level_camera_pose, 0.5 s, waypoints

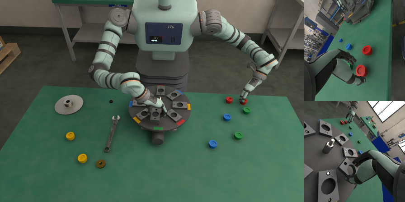R 13 697 625, 0 100 1, 99 0 -12, 35, tips 12 15 104, 17 62 105, 3 63 105. L 483 780 814, 0 100 0, 70 0 72, 52, tips 13 -7 105, 18 -71 105, 3 -71 105. Base. Camera 822, 0 70 71, 100 1 0
R503674406500600501599500488035t500500500i500500500m500500500 L621695454500600500570500572052t500500500i500500500m500500500 B500500500

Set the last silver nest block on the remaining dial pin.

R507677405499600500600501492020t501521495i500487497m501492498 Li500499500
